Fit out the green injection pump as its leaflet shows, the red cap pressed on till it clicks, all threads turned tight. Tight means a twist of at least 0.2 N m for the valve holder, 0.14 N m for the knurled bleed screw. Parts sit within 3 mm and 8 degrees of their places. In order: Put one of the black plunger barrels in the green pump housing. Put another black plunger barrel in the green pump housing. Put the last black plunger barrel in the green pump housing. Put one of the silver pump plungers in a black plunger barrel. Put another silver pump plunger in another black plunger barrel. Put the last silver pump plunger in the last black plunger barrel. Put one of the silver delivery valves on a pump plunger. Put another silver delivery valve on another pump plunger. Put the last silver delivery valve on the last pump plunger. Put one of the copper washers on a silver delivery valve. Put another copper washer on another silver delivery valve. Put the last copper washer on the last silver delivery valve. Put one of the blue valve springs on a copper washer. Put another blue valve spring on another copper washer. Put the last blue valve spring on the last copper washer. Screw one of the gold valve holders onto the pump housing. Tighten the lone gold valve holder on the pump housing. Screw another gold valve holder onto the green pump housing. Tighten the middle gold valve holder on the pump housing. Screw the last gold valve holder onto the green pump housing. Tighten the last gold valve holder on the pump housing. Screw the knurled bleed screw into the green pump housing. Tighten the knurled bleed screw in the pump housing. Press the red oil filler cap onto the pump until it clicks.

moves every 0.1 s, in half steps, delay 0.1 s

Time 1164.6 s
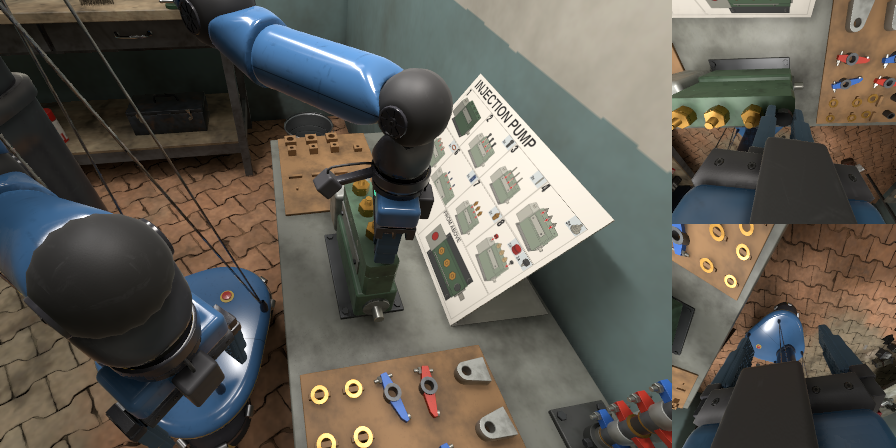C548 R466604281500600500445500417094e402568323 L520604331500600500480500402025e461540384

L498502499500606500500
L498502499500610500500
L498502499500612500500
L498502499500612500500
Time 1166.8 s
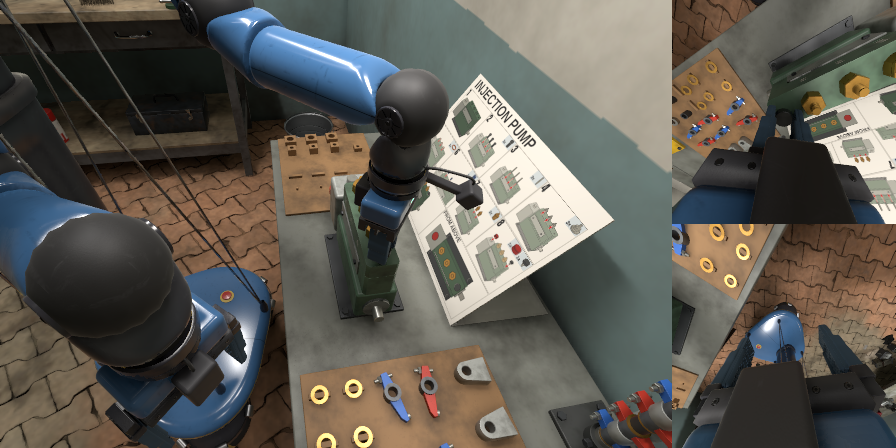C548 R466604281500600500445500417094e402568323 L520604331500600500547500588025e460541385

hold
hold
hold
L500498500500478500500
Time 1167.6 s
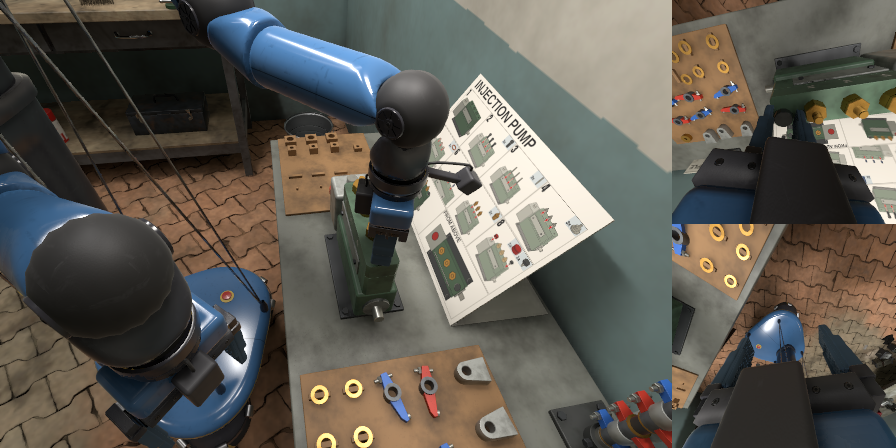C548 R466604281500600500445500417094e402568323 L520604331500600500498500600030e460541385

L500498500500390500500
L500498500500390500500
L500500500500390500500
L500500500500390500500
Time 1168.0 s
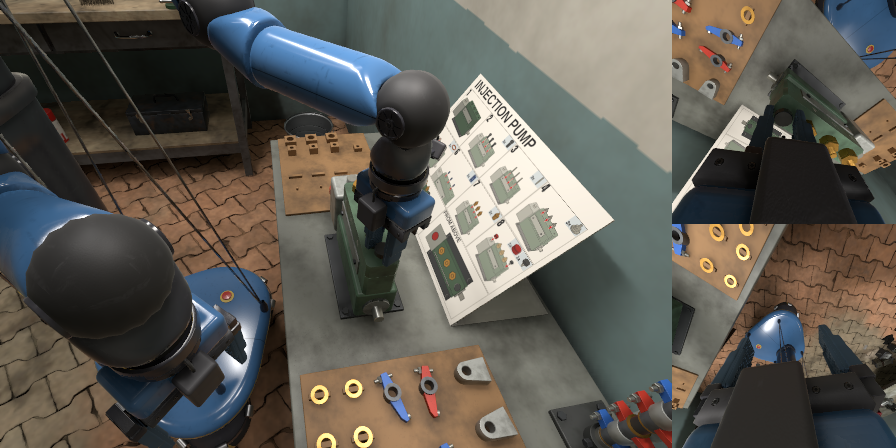C548 R466604281500600500445500417094e402568323 L520604331500600500425500566030e461541385

L500500500500390500500
L500498500500390500500
L500498500500390500500
L500500500500390500500
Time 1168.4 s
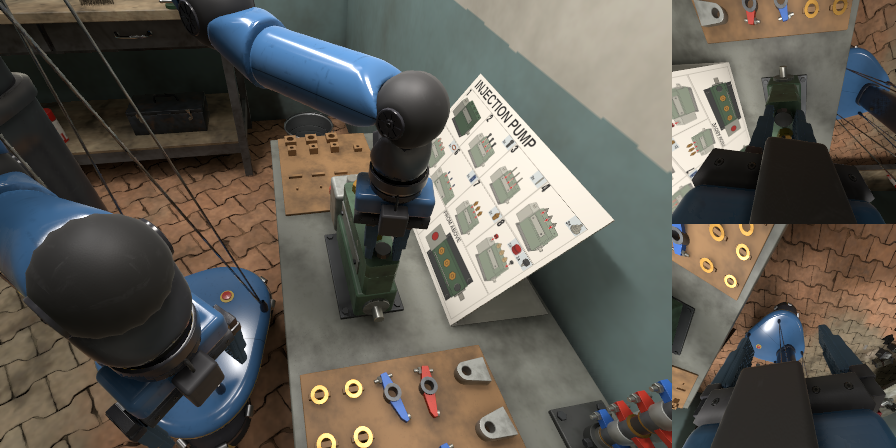C548 R466604281500600500445500417094e402568323 L520604331500600500401500488030e461540384

L500500500500390500500
L499500502500390500500
L499498502500390500500
L500500500500390500500
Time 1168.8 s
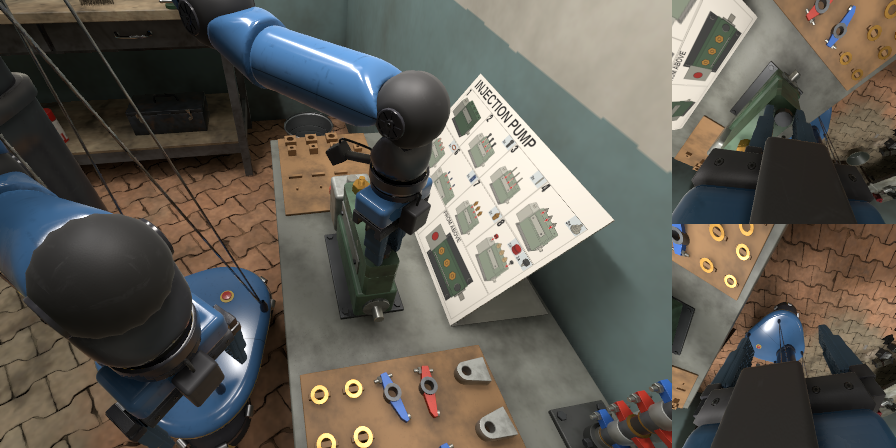C548 R466604281500600500445500417094e402568323 L520604331500600500442500418030e460541385

L500500500500390500500
L500500500500390500500
L500498500500390500500
L500498500500390500500
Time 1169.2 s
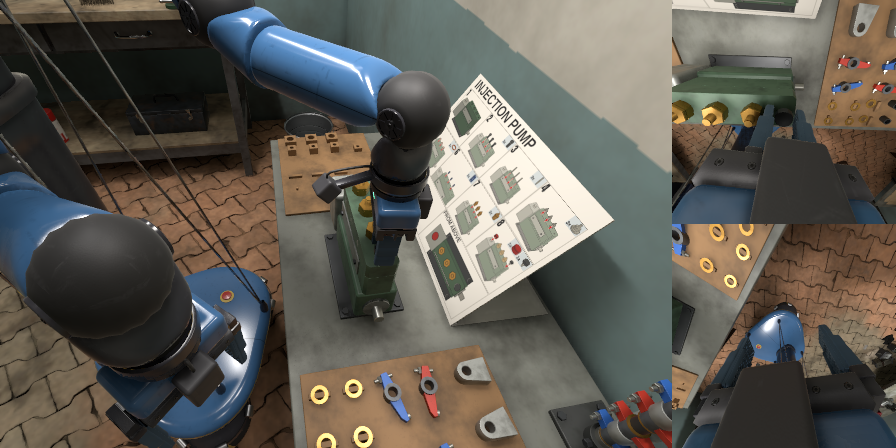C548 R466604281500600500445500417094e402568323 L520604331500600500522501403030e461540384

L500500500500390500500
L500500500500390500500
L498498499500390500500
L498498499500390500500
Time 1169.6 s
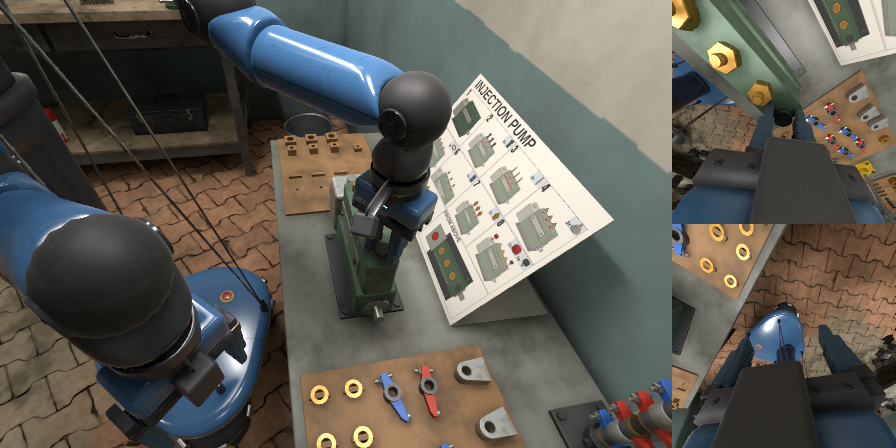C548 R466604281500600500445500417094e402568323 L520604331499600500587501452030e461540384

L500500500500390500500
L500500500501394498500
L500500500501398498500
L499500502500424500500
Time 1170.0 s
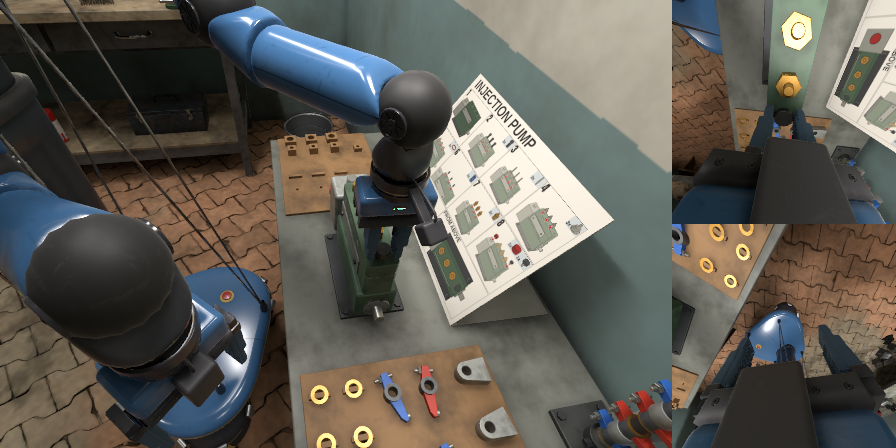C548 R466604281500600500445500417094e402568323 L520604331500600500595500531030e461540384

L499500502500464500500
hold
hold
L500498500498502499485
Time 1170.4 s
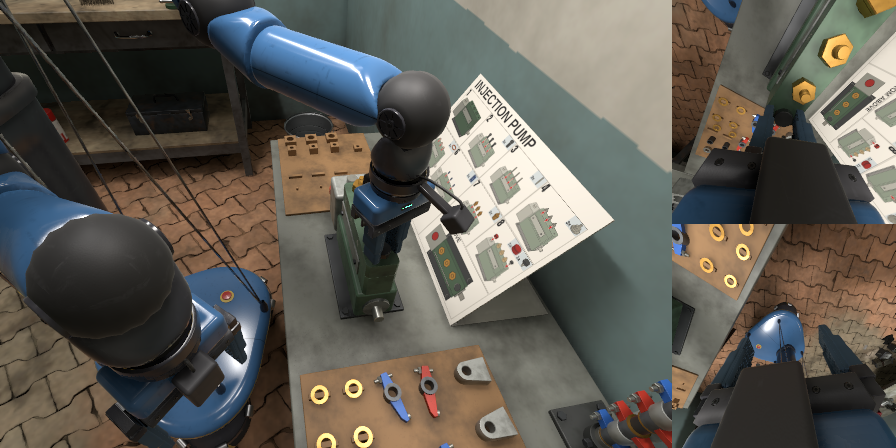C548 R466604281500600500445500417094e402568323 L520604331500600500584500554030e461540384

hold
hold
hold
hold
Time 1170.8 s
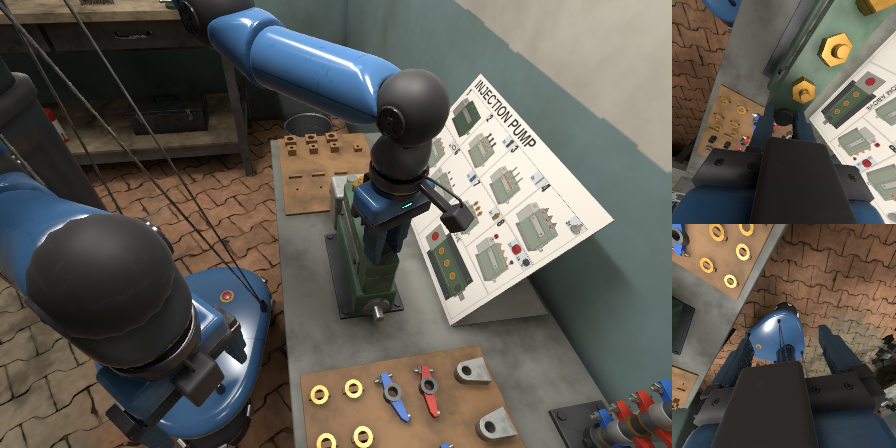C548 R466604281500600500445500417094e402568323 L520604331500600499585500553025e460541385

hold
L500500500502522501500
L500500500502560501500
L500500500500590500500
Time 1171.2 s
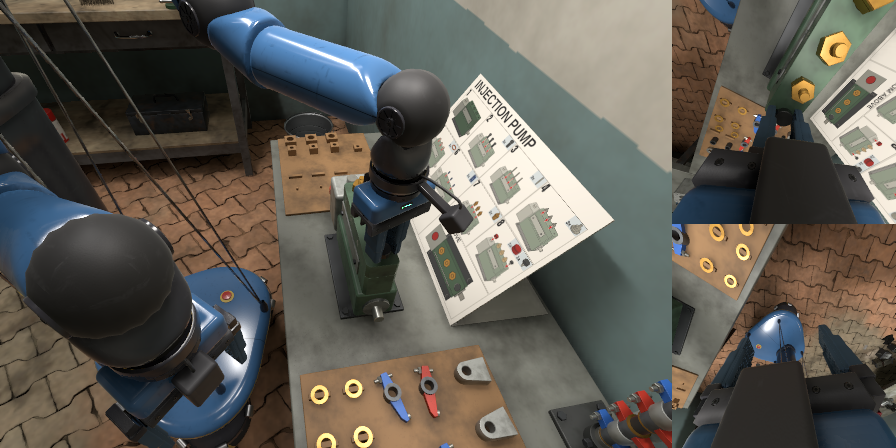C548 R466604281500600500445500417094e402568323 L520604331500600500591500542024e461540384

L500500500500604500500
L500500500500608500500
L500500500500610500500
L500500500500610500500
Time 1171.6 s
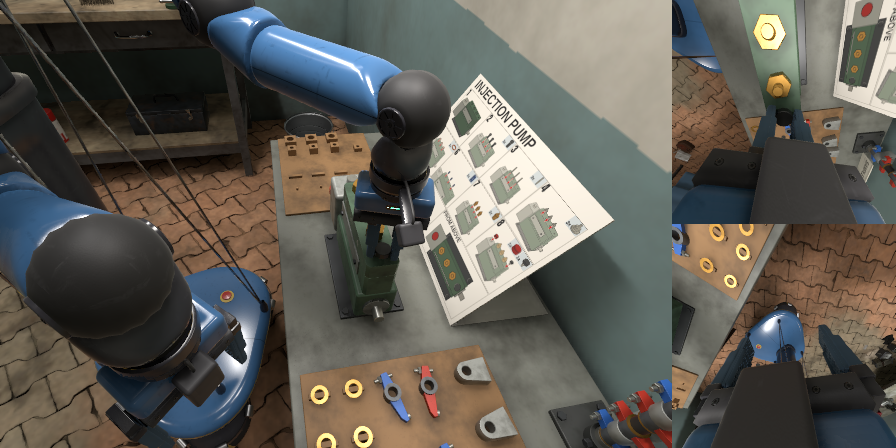C548 R466604281500600500445500417094e402568323 L520604331500600500590500456024e461540384

L500500500500610500500
L500500500500610500500
L500500500500610500500
L500500500500610500500
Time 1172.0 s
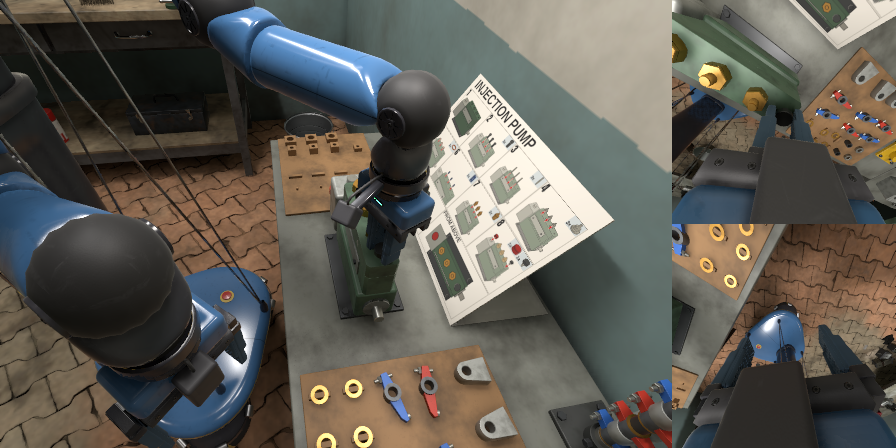C548 R466604281500600500445500417094e402568323 L520604331500600500537500407024e461540384

L500500500500610500500
L500500500500610500500
L500500500500612500500
L500500500500612500500
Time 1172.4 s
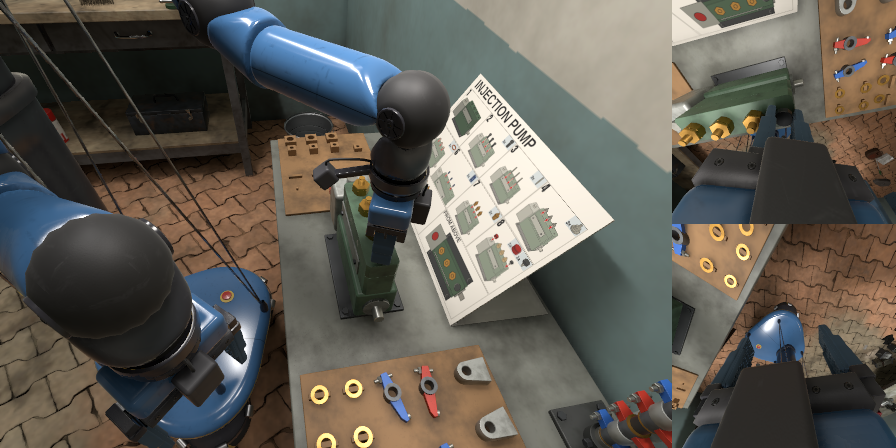C548 R466604281500600500445500417094e402568323 L520604331500600500455500410024e461540384

L500500500500610500500
L500500500500610500500
L500502500500610500500
L500502500500610500500
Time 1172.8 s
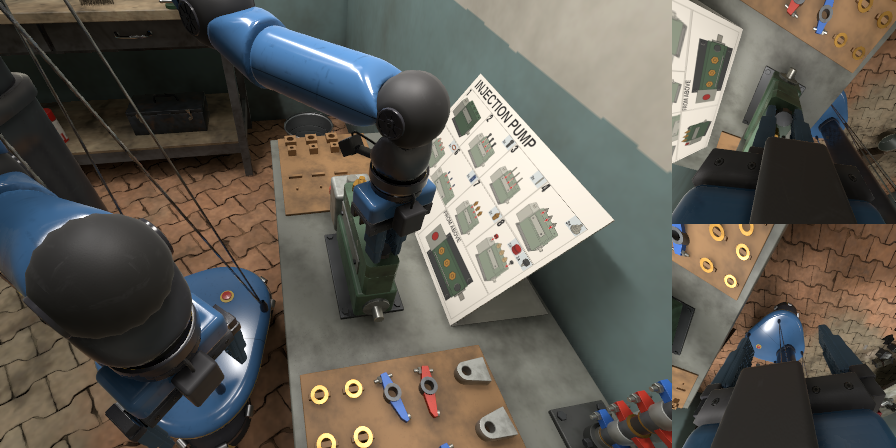C548 R466604281500600500445500417094e402568323 L520604331500600500401500484024e461540384

L500502500500610500500
L500502500500610500500
L500502500500610500500
L500502500500610500500
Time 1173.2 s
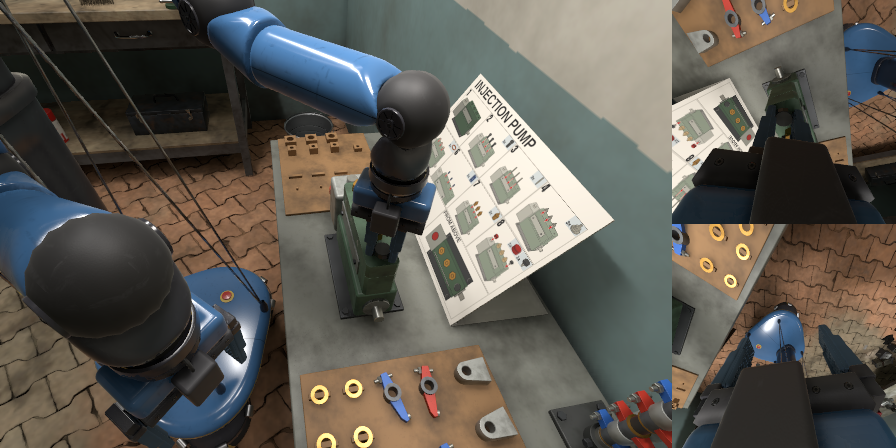C548 R466604281500600500445500417094e402568323 L520604331500600500416500554024e461540384

L500502500500610500500
L500502500500610500500
L500502500500610500500
L500502500500606500500
